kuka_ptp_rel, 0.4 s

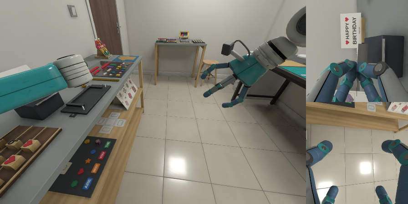R joints 29 29 -18 102 54 -84 83, 504 -172 960, 31 48 -82, 71 -69 -14, 94, tips 0 -54 123, 54 0 123, 0 53 123, -54 0 123. L joints 33 28 -38 87 -30 -103 141, 546 402 965, 45 84 -32, 60 -54 -59, 0, tips 0 6 122, 6 0 123, 0 -6 123, -5 0 123. Torso joints 536. Base. Head 3 35. Camera 164 5 1147, 82 4 -58, 5 -100 0

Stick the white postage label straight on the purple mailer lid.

R: PTP_REL {A1 0.39, A2 -0.20, A3 -0.39, A4 0.69, A5 -1.68, A6 -1.73, A7 3.61}
R: GRIP(88.5)
R: SET_thumb({thumb_x 0.0, thumb_y 5.6, thumb_z 0.0})
R: SET_index({index_x -4.0, index_y 0.0, index_z 0.0})
R: SET_middle({middle_x 0.0, middle_y -4.7, middle_z 0.0})
R: SET_ring({ring_x 4.7, ring_y 0.0, ring_z 0.0})
L: PTP_REL {A1 -1.02, A2 0.60, A3 -0.63, A4 4.03, A5 -0.11, A6 -0.47, A7 -1.40}
L: SET_ring({ring_x 0.9, ring_y 0.0, ring_z 0.0})
